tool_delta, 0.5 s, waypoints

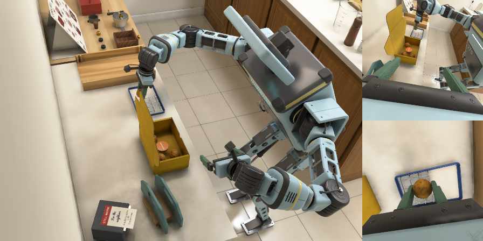R -112 1210 1329, -16 99 -6, -34 0 94, 43. L 193 997 802, -30 50 81, 94 1 34, 110. Base. Camera 1283, 5 72 69, 100 -6 0

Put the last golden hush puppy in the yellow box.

R493402457500500500498 L500500500 B500500500
